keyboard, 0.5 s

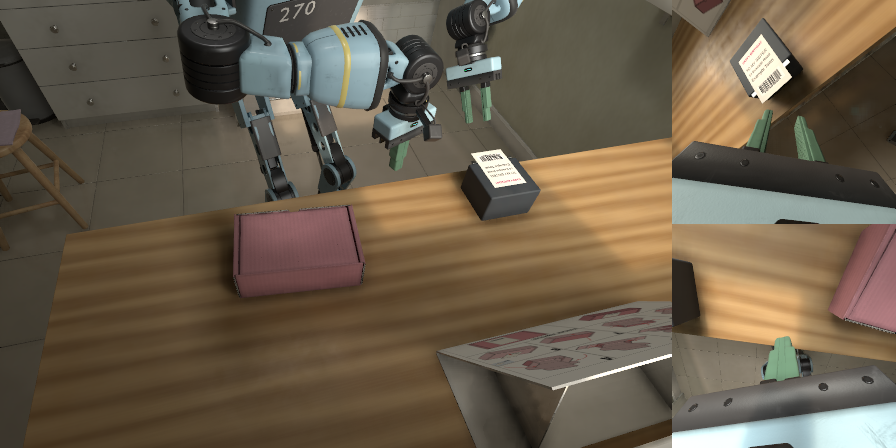R 139 543 616, 0 100 -1, -80 -1 -59, 0. L 350 558 802, 23 81 -55, -70 52 48, 32. Base. Camera 683, 3 77 64, 100 -3 0

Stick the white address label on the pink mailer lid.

L> d8 f2 s15 k13 e22 l22 x8
